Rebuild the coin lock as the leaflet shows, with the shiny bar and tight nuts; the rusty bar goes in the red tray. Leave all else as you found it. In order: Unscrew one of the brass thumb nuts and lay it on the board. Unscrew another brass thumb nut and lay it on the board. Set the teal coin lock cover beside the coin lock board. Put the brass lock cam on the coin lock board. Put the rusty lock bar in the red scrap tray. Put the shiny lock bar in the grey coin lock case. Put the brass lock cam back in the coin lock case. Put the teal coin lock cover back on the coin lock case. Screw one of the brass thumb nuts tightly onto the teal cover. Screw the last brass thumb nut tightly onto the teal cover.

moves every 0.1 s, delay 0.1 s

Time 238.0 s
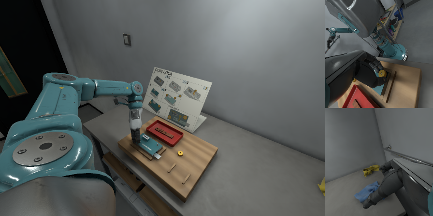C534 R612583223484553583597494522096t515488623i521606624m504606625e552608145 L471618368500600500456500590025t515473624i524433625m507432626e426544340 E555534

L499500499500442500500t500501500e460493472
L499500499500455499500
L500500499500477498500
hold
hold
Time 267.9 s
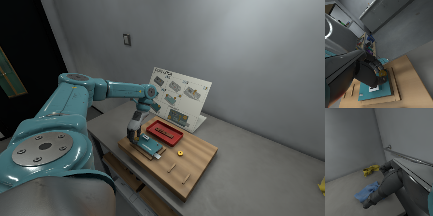C534 R612583223484553583597494522096t515488623i521606624m504606625e551608145 L471618368500600500517500599022t516472624i525435625m506434625e433545344 E555534

L499499500500442500500
L499499500500442500500i500499500
L499500500500443499500e461492474
L499501499500447499500i499499500
L500501499500466499500
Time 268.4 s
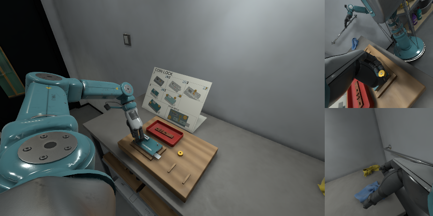C534 R612583223484553583597494522096t515488623i521606624m504606625e552608145 L470618368499600500424500565023t516472624i525435625m506433625e416541333 E555534

L500500500500487499500
L500500500
L500500500501500500500t500501500
Lt499501500i500499500
hold
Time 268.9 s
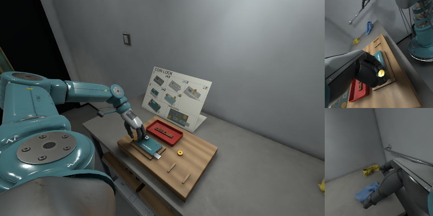C534 R612582223484553583597494522096t515488623i521606624m504606625e552608145 L470618368500600500412500547023t516472624i524434625m506433625e414540331 E555534

Lt499500500i500501500
Lt500494499i500503499m500503499
L500500500500501500500t500499500i500502500m500502500
L500500500500502500500t500497500m500502500
L500500500500507500500t500491497i499505499m500504498
L500500500500515500500t501483495i499508498m500508497
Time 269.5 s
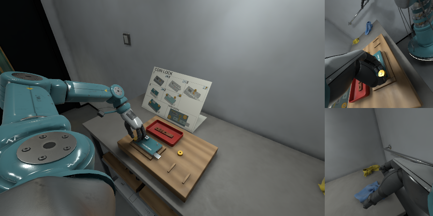C534 R612582223484553583597494522096t515488623i521606624m504606625e552608145 L470618368500600500413500549020t516470624i524435625m506435625e414540331 E555534

L500501500500529500500t501482494i499509497m500508496
L500500500500544500500i499510497m500509497
L501500500500554501500t501483494
L501500500500557501500
L501500500500558501500e532505518
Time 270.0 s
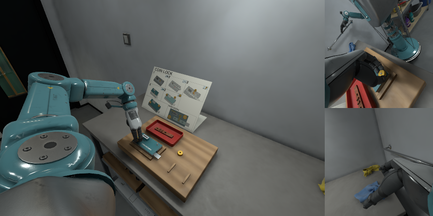C534 R612582223485553583597494522096t515488623i521606624m504606625e552608145 L470618368501600500465500594017t515468623i524437625m506436625e428544341 E555534

L501500500500558501500
L500500500500558501500
L500500499500557501500
L500500499500545501500
L500500500500523500500
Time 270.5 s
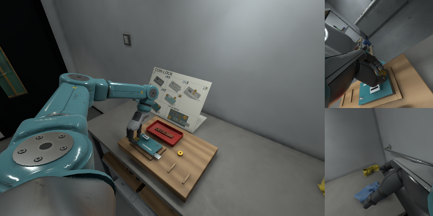C534 R612583223484553583597494522096t515488623i521606624m504606625e551608145 L471618368500600500562500578016t518468624i524437625m506437625e438546346 E555534

hold
Lt496483494i498507498
hold
Lt496488496i499505498m500506498
L500500499500499500500t499496499i500502499m500502499
L500500499500497500500t500501500i501500500m500499500
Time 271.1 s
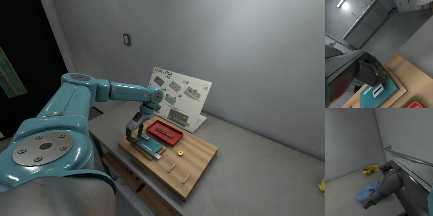C534 R612583223485553583597494522096t515488623i521606624m504606625e552608145 L471618368500600500571500571016t520468623i524437625m506437625e438546346 E555534

L500500500500489500500t500501500i500499500
L500499500500479500500t500501500i500498500m500498500
L500500500500463500500
L499501500500454500500i500499500m500499500
L499501501500467500500
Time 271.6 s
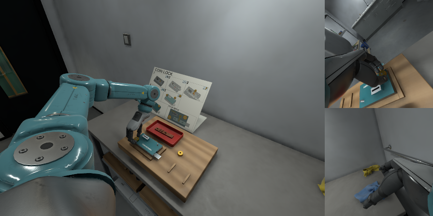C534 R612583223484553583597494522096t515488623i521606624m504606625e551608145 L471618368500600500537500593021t520471624i524435625m506435625e436546345 E555534

hold
L500500500500498500500
hold
hold
Lt495497501i500503501m500504501
L500500500500501500500
